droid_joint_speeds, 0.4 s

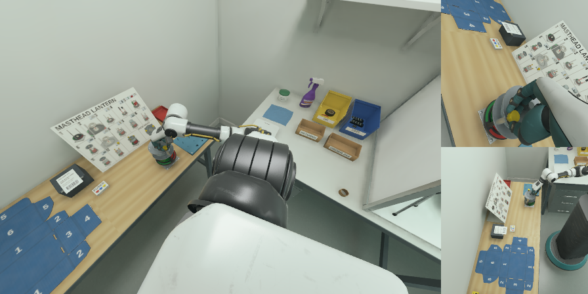R joints -5 48 115 51 -65 -4, 422 -362 970, 0 0 -100, 93 37 0, 10, tips 6 34 122, 23 56 124, 5 62 125, -10 40 61, -21 40 55. Torso joints 460. Base. Head -69 54. Camera 16 -74 1553, 22 -55 -81, -93 -37 0

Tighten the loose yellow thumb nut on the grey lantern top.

[0.17, -0.87, 0.06, -1.60, -0.67, 1.24, 1.00, 0.003, -0.045, 0.041, 0.004, 0.028, 0.019, 0.002, 0.027, 0.020, 0.000, 0.002, -0.007, -0.002, 0.002, -0.007, 0.000, 0.000, 0.000, 0.000, 0.00, 0.00]
